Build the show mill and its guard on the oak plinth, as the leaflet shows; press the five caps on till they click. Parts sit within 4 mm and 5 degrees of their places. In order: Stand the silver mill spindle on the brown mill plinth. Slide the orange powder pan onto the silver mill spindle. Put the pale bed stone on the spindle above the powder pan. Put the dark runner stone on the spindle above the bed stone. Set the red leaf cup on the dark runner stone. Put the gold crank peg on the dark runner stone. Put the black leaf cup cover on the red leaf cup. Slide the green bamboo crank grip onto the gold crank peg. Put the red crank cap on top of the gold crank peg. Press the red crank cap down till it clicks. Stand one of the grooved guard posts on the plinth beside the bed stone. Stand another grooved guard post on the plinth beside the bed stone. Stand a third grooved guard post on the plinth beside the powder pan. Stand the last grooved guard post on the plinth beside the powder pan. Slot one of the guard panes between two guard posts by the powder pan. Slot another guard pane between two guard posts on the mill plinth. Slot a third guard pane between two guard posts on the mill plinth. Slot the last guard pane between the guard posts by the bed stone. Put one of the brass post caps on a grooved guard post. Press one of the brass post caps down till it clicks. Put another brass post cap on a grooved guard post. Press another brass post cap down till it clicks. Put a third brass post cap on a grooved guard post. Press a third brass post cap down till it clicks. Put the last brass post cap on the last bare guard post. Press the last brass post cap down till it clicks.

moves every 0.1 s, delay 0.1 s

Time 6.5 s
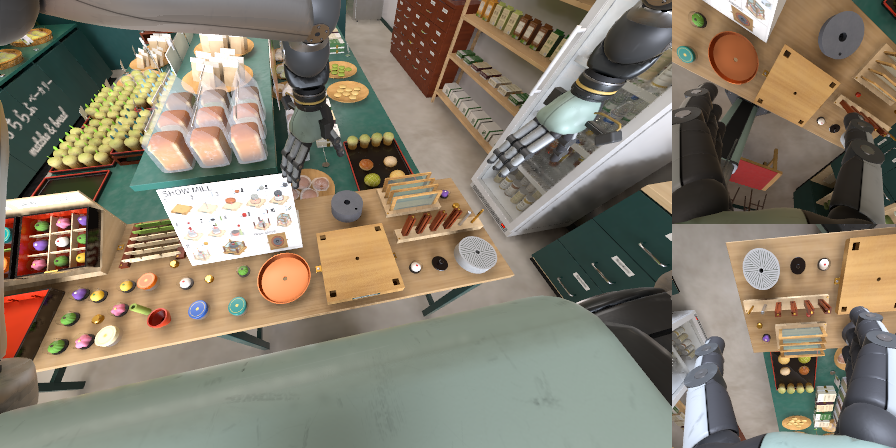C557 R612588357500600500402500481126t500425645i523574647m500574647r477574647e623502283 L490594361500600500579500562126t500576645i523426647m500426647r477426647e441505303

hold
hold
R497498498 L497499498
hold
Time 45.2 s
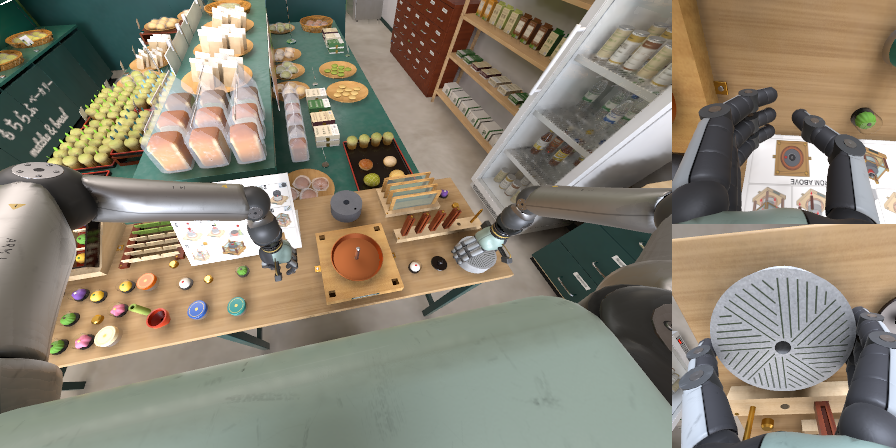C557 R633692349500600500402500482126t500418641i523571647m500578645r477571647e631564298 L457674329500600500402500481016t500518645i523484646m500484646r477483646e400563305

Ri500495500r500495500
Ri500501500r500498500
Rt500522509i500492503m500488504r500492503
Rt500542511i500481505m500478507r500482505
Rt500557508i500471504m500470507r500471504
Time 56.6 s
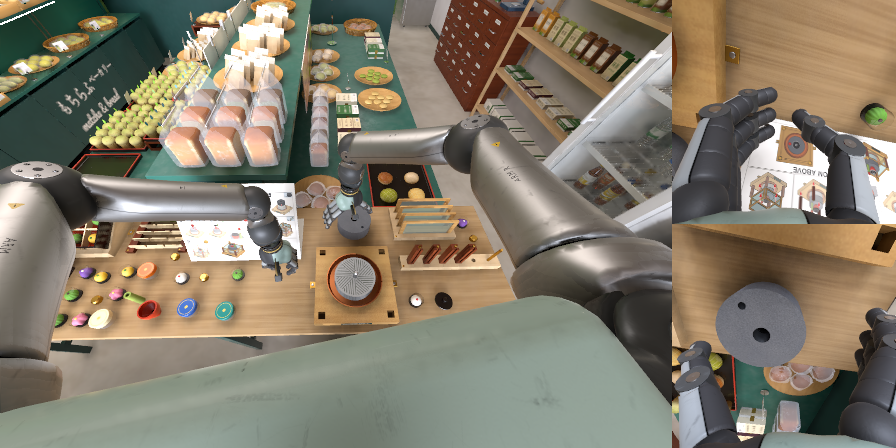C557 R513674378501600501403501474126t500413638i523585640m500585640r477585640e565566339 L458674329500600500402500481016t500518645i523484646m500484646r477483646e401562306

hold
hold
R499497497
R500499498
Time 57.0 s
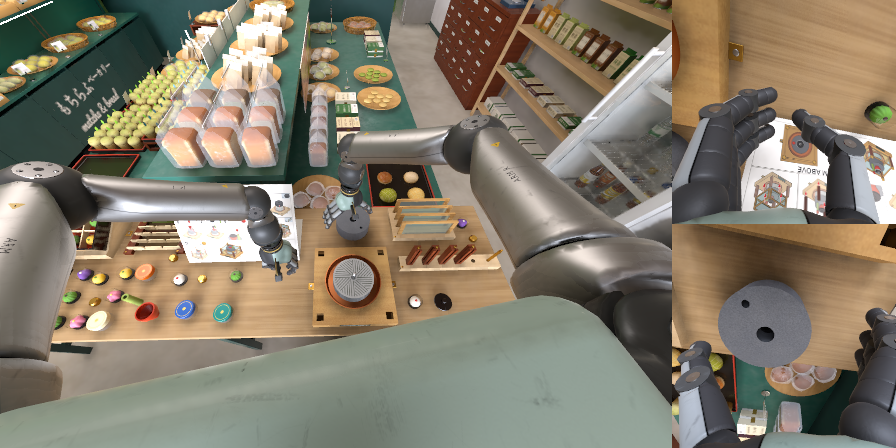C557 R512674377500600500403500474126t500413638i523585640m500585640r477585640e563565337 L458674328500600500402500481016t500518645i523484646m500484646r477483646e400562304

R504503503500496500500
R509507509500492500500
R512508512500490500500
R511508510500490500500
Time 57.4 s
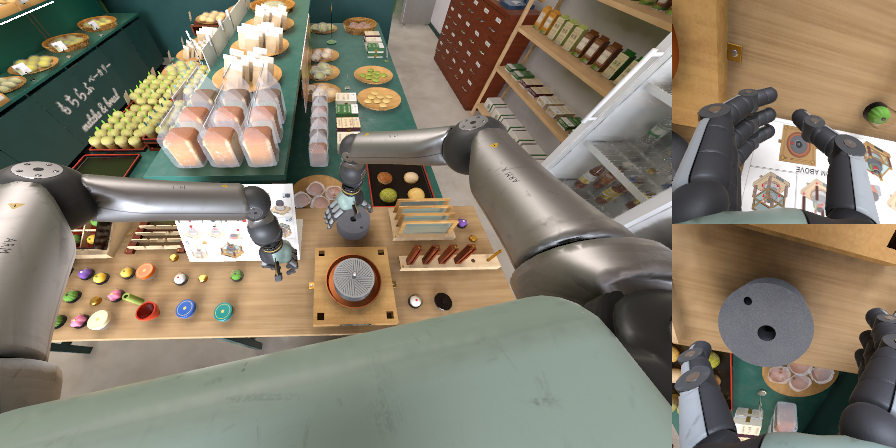C557 R514676380500600500405500468126t500413638i523585640m500585640r477585640e563566338 L458674328500600500402500481016t500518645i523484646m500484646r477483646e400562305

R508505507500492500500
R505503504500495500500
R503501502
R501500500500499500500
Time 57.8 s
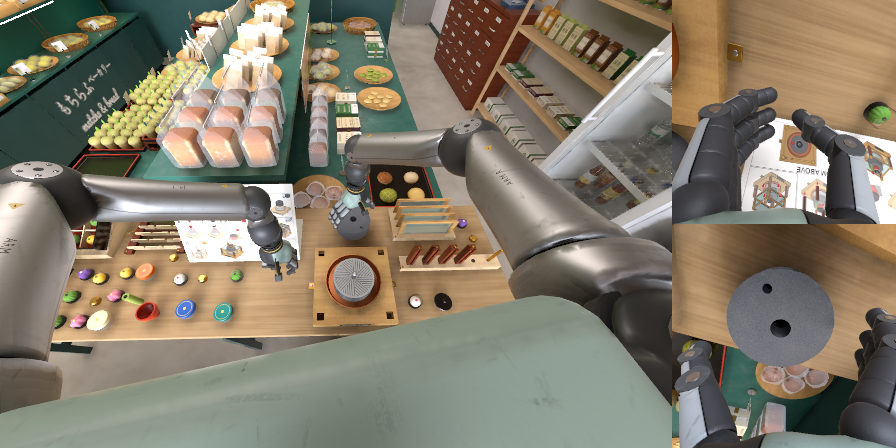C557 R518679383500600500410500457126t500413638i523585640m500585640r477585640e562567337 L458674328500600500402500481016t500518645i523484646m500484646r477483646e400562305

hold
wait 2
R501499498
R501502498
R501509499
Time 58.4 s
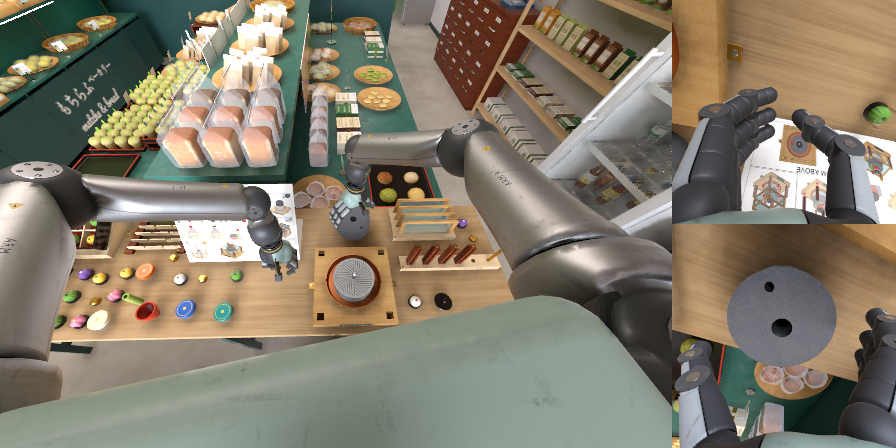C557 R518679384500600500410500456126t500413638i523585640m500585640r477585640e562567337 L458674328500600500402500481016t500518645i523484646m500484646r477483646e400562305

R501515499
R501516499
R501515499
R501514498
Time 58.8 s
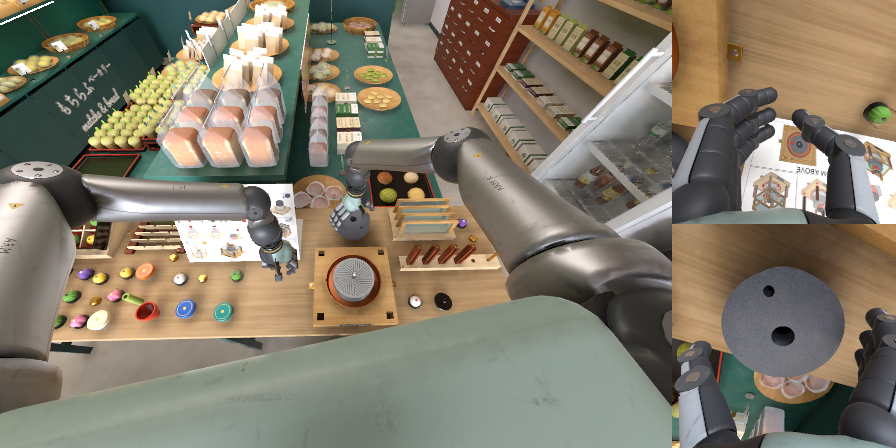C557 R519685384500600500410500456126t500413638i523585640m500585640r477585640e559571337 L458674328500600500402500481016t500518645i523484646m500484646r477483646e400562305

R500511499
hold
R500500498
Rt500502501i500499500r500499500
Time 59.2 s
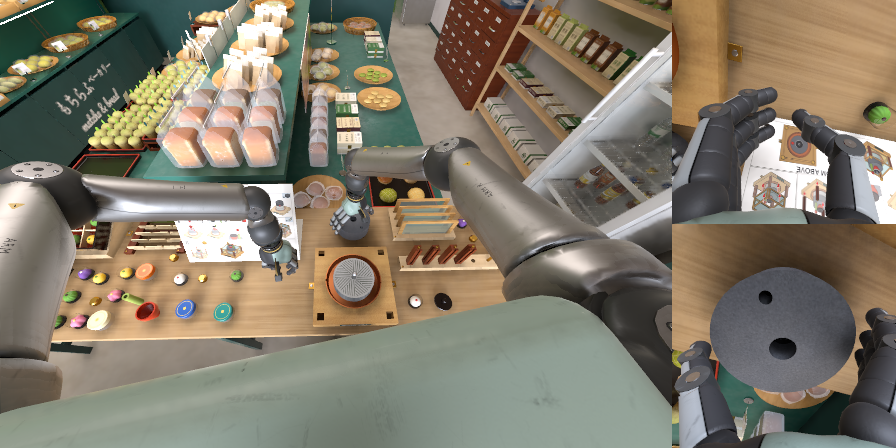C557 R519690384500600500410500456126t500413638i523585640m500585640r477585640e557575336 L458674328500600500402500481016t500518645i523484646m500484646r477483646e400562305

Rt500505504i500495503m500496503r500496503
Rt500506504m500495503r500495503
Rt500506504m500495503
Rt500508504i500496502m500495503r500495503
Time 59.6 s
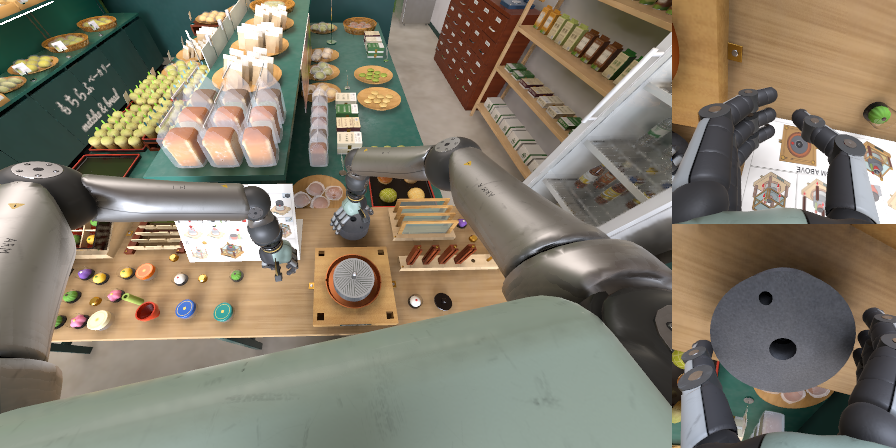C557 R519690384500600500410500456126t500415640i523582642m500583642r477583641e557575336 L458674328500600500402500481016t500518645i523484646m500484646r477483646e400562305

Rt500507504i500496503m500496503r500496503
Rt500501500m500496502r500496502
Rt500499499i500497502m500495503r500495503
Ri500494502m500498501r500494502
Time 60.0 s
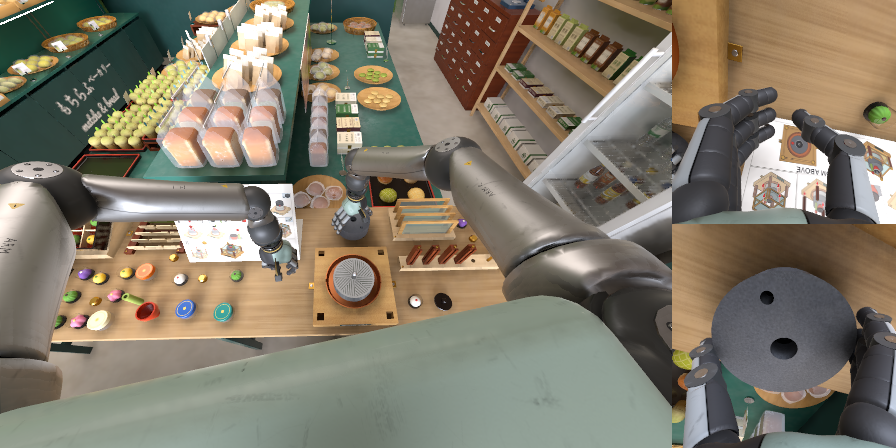C557 R519690384500600500410500456126t500420643i523578644m500578644r477578645e557575336 L458674328500600500402500481016t500518645i523484646m500484646r477483646e400562305

Ri500494502
Rr500496501
Ri500496500r500495500
Ri500495500r500495500
Ri500495500r500495500
Ri500495500r500501500
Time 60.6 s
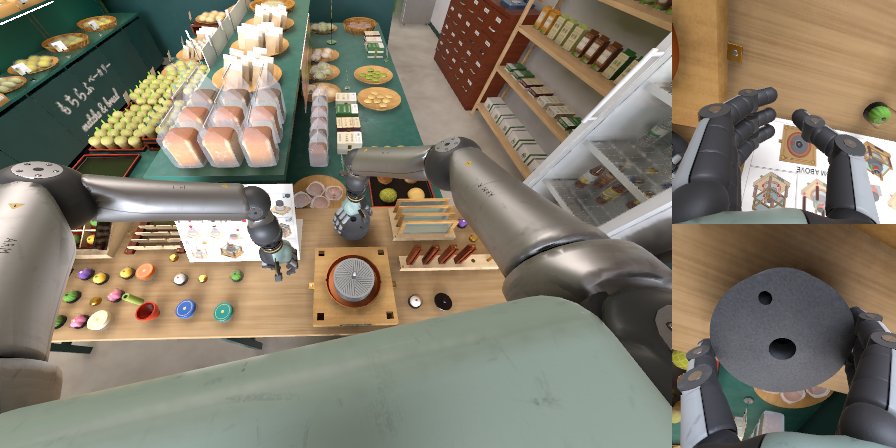C557 R519690384500600500410500456126t500418641i523569646m500577645r477569646e557575336 L458674328500600500402500481016t500518645i523484646m500484646r477483646e400562305

Rt500516507i500494502m500492503r500493502
Rt500537511i500484504m500482506r500483504
Rt500555509i500473505m500472507r500472504
Rt500556507i500470505m500472507r500470504
Rt500557506i500467503m500469507r500468503
Rr500467503
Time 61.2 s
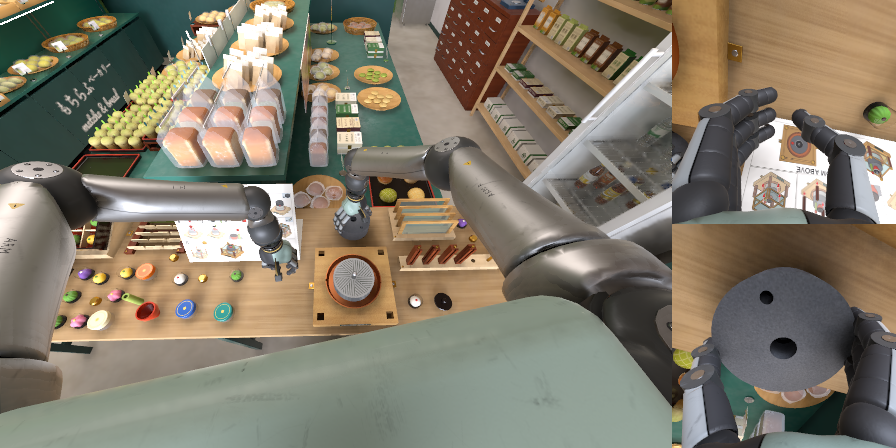C557 R519690384501600500410501456126t500424644i523569647m500574646r477568647e557575336 L458674328500600500402500481016t500518645i523484646m500484646r477483646e400562305

hold
Rt500556506
Lt500502500i500498500m500498500r500499500
R500492498 L492499496t500505500i500495500m500495500r500495500
R500481498 L480499493500501500500t500508500i500491500m500492500r500492500
R499467494500498501500 L466498488500502500500t500511500i500489500m500489500r500489500
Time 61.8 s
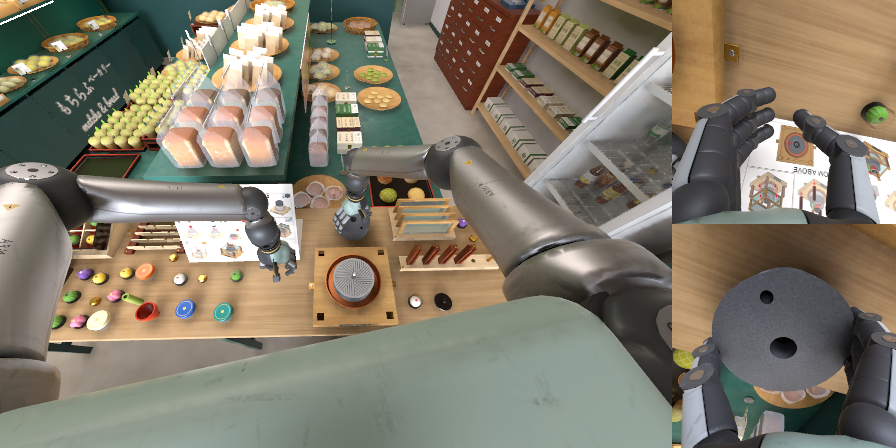C557 R519689383501600500410501456126t500423644i523568646m500574646r477568647e557574335 L455674327500600500402500481021t500520645i523482646m500481646r477481646e399562303

R498455487501495501500t500558505i500469503r500469503 L456497484500503500500t500512500i500488500m500488500r500488500
R498449474501490501500e528465504 L451497481501503500500t500513500i500488500m500488500r500488500e464491473
R498456463501485501500e527468502 L449498481501503500500t500513500i500488500m500488500r500488500e465491470
R498465459500483500500e521475500 L450498482500504500500t500512500i500489500m500489500r500489500e467491467
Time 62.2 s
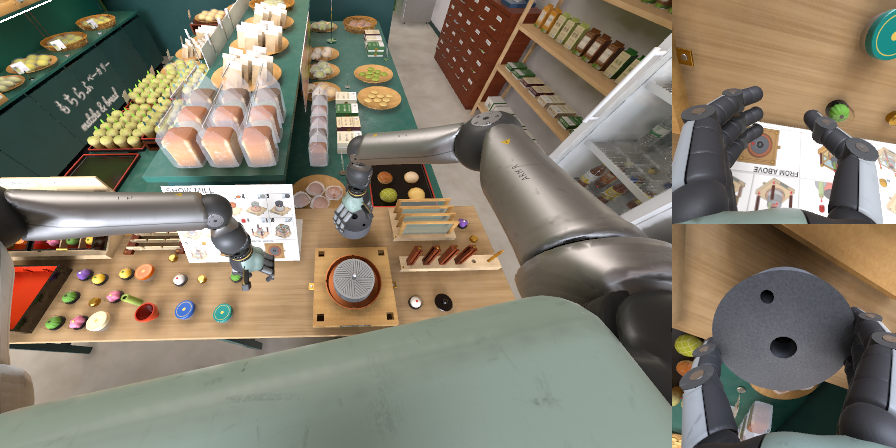C557 R518674375500600501416500446126t500424644i523569646m500574646r477568647e568564336 L436673321500600500401500486046t500532645i523468646m500468646r477468646e385559293

R498471457499482500500e516480499 L450498484500504500500e471493467
R498470459500482500500e514480498 L450499485500503500500e470500461
R498470459500482500500e511484498 L449499484500503500500e472504458
R498470458500483500500e508485498 L450499483500503500500e477500461
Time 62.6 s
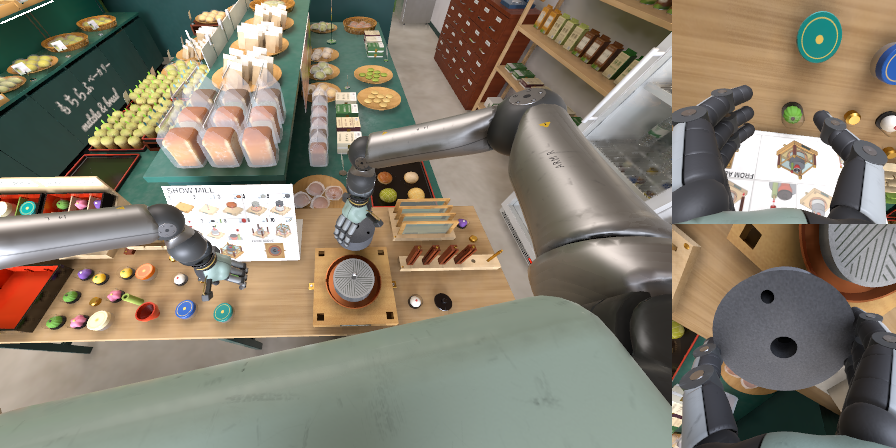C557 R518663358500600501433501425126t500424644i523569646m500574646r477568646e577555336 L414673315500600500400500491064t500542645i523460646m500460646r477460646e370557277

R498471457500482500500e505485499 L452498484500503500500e480501461
R498475457500482500500e502487499 L457498485500503500500e485502466
R498480457499482500500e499490500 L462499486e495501485
R499486459499483500500e497489500 L469499490501502501500e494499481
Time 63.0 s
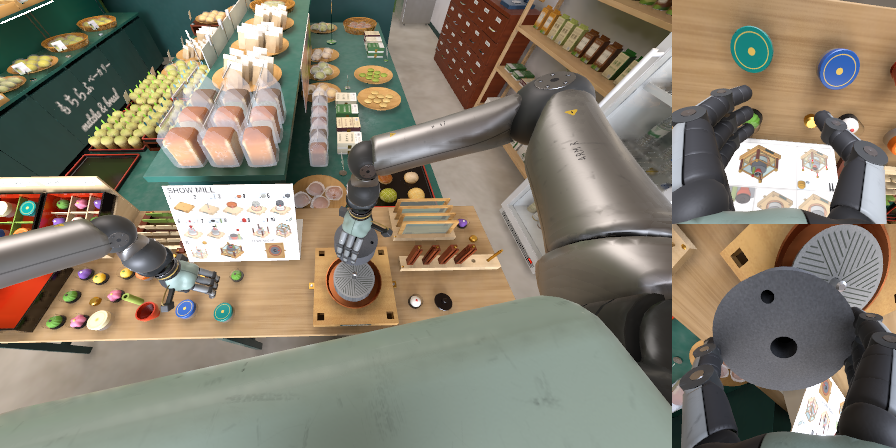C557 R517654340501600501456502410126t500424644i523569646m500574646r477568646e581549336 L393673309500600499400500495065t500542645i523459646m500459646r477459646e361557259

R499491464500485500500e495492501 L475498493e495500483
R499495467500487500500e493501502 L481499493500501500500e498500494
R499497472500489500500e493503502 L488498496500501500500e498499495
R500497480499492500500e494498501 L494499496
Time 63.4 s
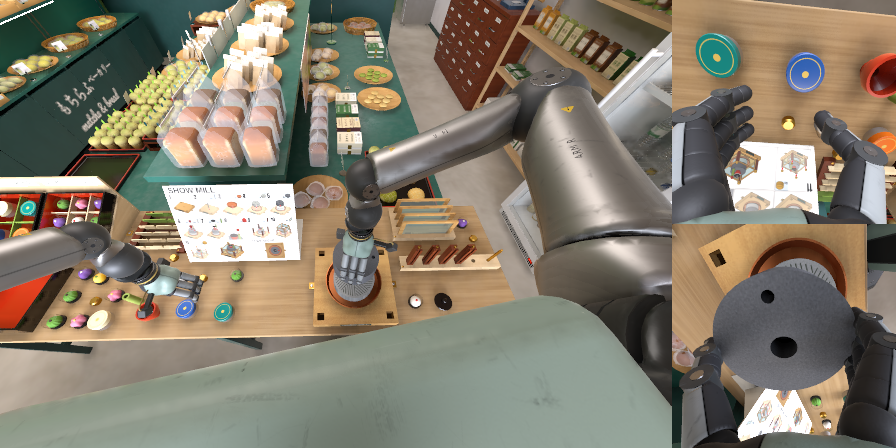C557 R516654325501600502477502403126t500424644i523569646m500574646r477569646e579548337 L383673306500600500400500498065t500542645i523459646m500459646r477459646e359556252

R500496486499494500500e496496501
R501494492e498500501 Le500499504
Re502496500
R502494498500500501500
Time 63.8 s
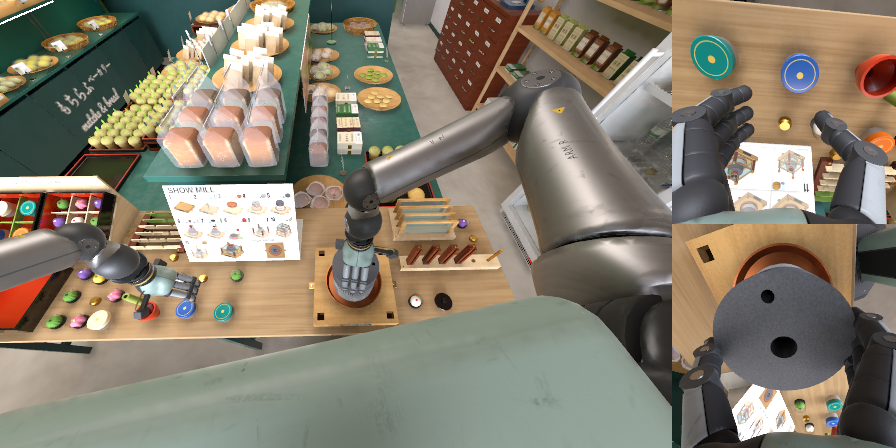C557 R516654320501600501484501401126t500424644i523569646m500574646r477569646e577548337 L382673306500600500400500498065t500542645i523459646m500459646r477459646e359556250

R501493499
hold
hold
hold
R502493499 L502498499
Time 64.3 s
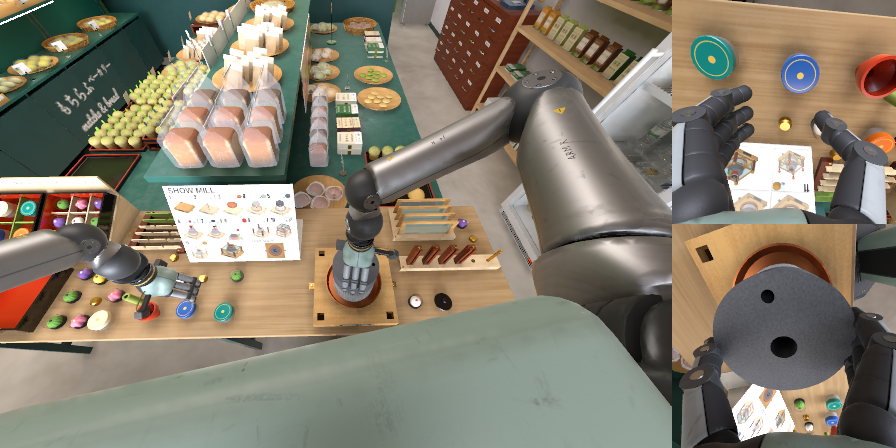C557 R516655320500600501484501401126t500424644i523569646m500574646r477569646e578548337 L382673306500600500400500498065t500542645i523459646m500459646r477459646e359556251

hold
hold
hold
R502501500501500500500
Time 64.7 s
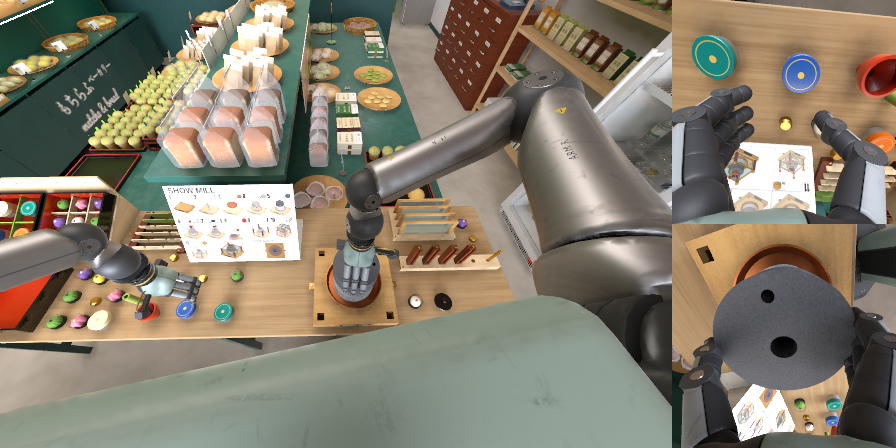C557 R516654320500600501484501401126t500425645i523569646m500573647r477567647e578548337 L382673306500600500400500498065t500542645i523459646m500459646r477459646e359556251

R504511502502500500500t500546497i500473501m500475502r500475500 L501499498
R504523501t500524490i500484497m500484497r500486497
R503521501t500516489i500484496m500483495r500486496
R502512499t500470499i500502499m500514496r500503499
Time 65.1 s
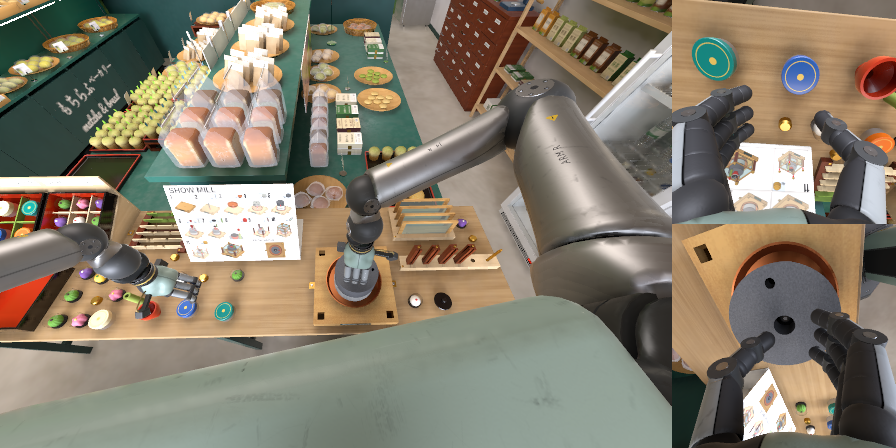C557 R517660321500600502485502401037t500484646i523534648m500538651r477533648e578551338 L382673306500600500400500498065t500542645i523459646m500459646r477459646e359556252

R502503498501500500500t500500502i500497499m500524496r500496499
Rt500503502i500496500m500521498r500495500 L501498498
Rt500510498i500494499m500507498r500494499
Rt500508498i500495500m500497499r500495500
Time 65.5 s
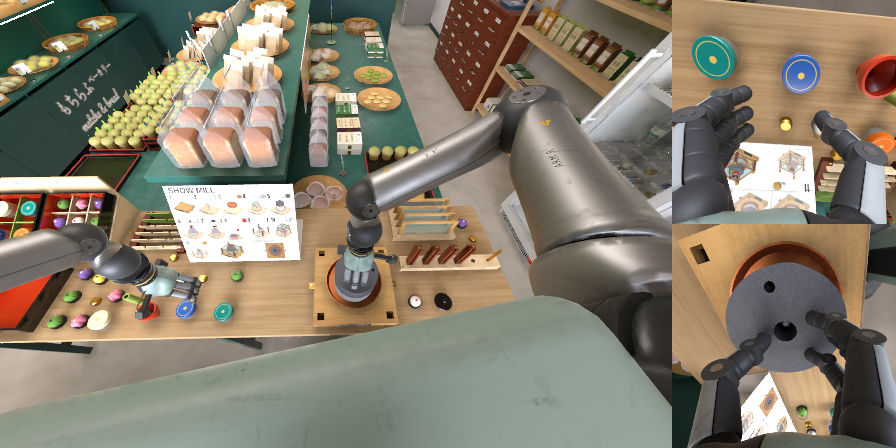C557 R517662321500600503485503401057t500480647i523529647m500555647r477528647e577554337 L382673306500600500400500498065t500542645i523459646m500459646r477459646e359556251

Rt500507499i500495500r500495500
Rt500494500i500500501m500473500r500501500
Rt500484500i500505500m500478500r500505500
Rt500479500i500509500m500486500r500510500
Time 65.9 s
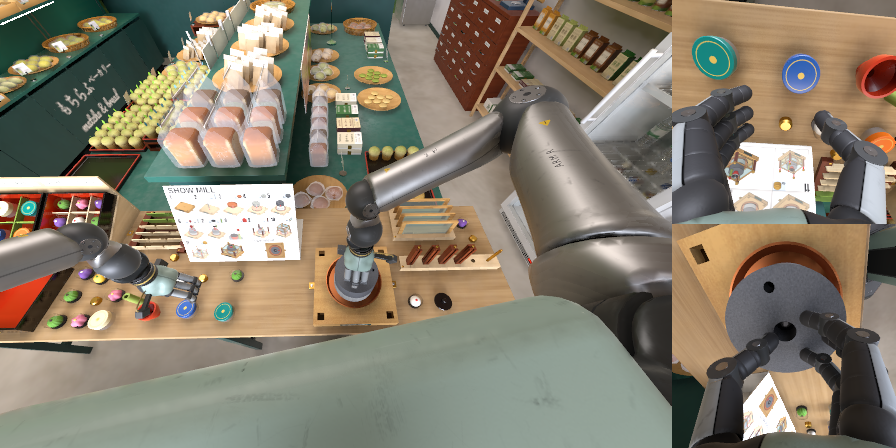C557 R517662321500600503485503401041t500483645i523525647m500542647r477525647e577554337 L382673306500600500400500498065t500542645i523459646m500459646r477459646e359556251

Rt500480499i500511499m500501499r500511500
Rt500483499i500512500m500508500r500512500
Rt500486499i500512500m500511500r500512500
Rt500486500i500512500m500512500r500512500
